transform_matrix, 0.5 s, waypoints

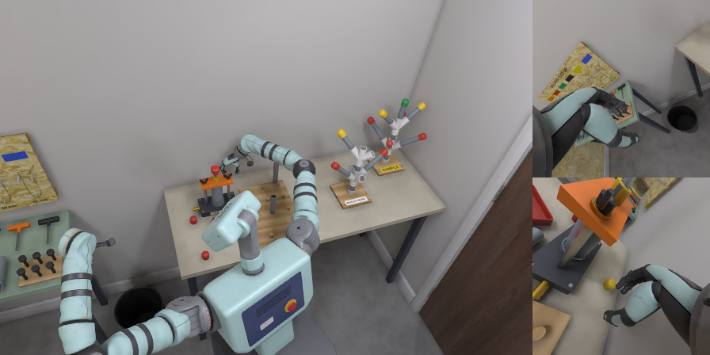R 668 -308 107, 4 -10 -99, 59 81 -6, 40, tips 12 13 104, 20 65 105, 5 66 105. L 419 382 362, 0 0 -100, -100 0 0, 40, tips 12 -13 105, 20 -66 106, 5 -65 105. Base. Camera -423 399 1417, 53 -45 -72, -62 -79 3
right matrix: -0.807 0.589 0.036 0.668 0.584 0.806 -0.096 -0.308 -0.085 -0.057 -0.995 0.107; gripper: 0.040; thumb: 0.012 0.013 0.104; index: 0.020 0.065 0.105; middle: 0.005 0.066 0.105
left matrix: 0.001 -1.000 -0.003 0.419 -1.000 -0.001 0.002 0.382 -0.002 0.003 -1.000 0.362; gripper: 0.040; thumb: 0.012 -0.013 0.105; index: 0.020 -0.066 0.106; middle: 0.005 -0.065 0.105
base: 0.000 0.000 0.000

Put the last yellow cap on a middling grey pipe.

right matrix: -0.808 0.582 0.091 0.725 0.588 0.808 0.044 -0.252 -0.048 0.089 -0.995 0.056; thumb: 0.012 0.012 0.104; index: 0.020 0.066 0.105
left matrix: 0.000 -1.000 -0.003 0.419 -1.000 0.000 0.002 0.382 -0.002 0.003 -1.000 0.362; gripper: 0.041
base: 0.000 0.000 -0.001
